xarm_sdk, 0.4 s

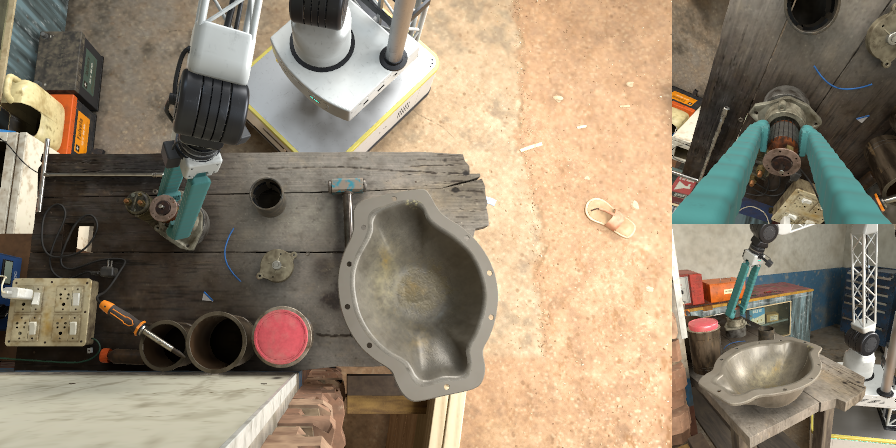R 731 261 124, 38 -18 -91, 42 91 0, 49. Camera 664 670 1152, -14 -15 -98, -71 71 0
arm.set_servo_cartesian([730.9, 261.2, 124.1, 179.9, 24.9, 155.0])
arm.set_gripper_position(221)

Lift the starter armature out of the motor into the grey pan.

arm.set_servo_cartesian([731.1, 261.4, 163.9, 179.9, 24.9, 155.0])
arm.set_gripper_position(171)
